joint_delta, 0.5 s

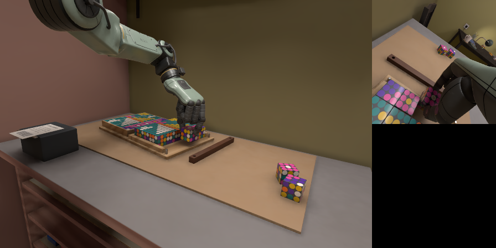R joints 10 31 51 -35 -94 108, 611 -219 76, 1 -1 -100, -45 -89 0, 20, tips 20 30 149, 20 84 150, 8 54 75, -13 51 68. Torso joints 820. Base. Camera -70 -377 296, 93 23 -28, 25 -97 4

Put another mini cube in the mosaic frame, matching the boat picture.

R501516441501538525502t500499500i500501500m500500500r500499500 B500500500
